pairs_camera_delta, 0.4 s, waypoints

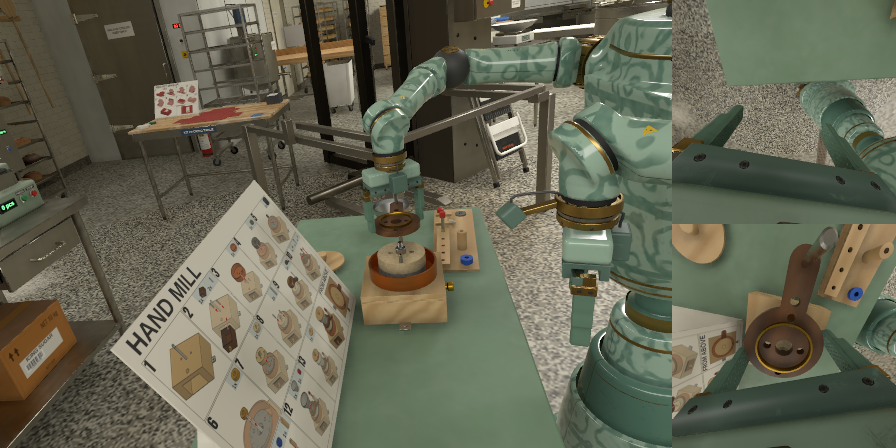R 128 -9 991, 15 90 42, 94 -26 22, 101. L 307 104 586, 14 90 41, 40 -43 81, 108. Base. Camera 598, -14 -90 -41

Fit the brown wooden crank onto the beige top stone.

R: position x=+1 y=+18 z=-35 rotation rx=-0.2 ry=-0.1 rz=+0.2 grip=-11 | L: position x=+0 y=+0 z=+0 rotation rx=+0.1 ry=+0.0 rz=+0.0 | base forward=+0 left=+0 turn_left=+0.0
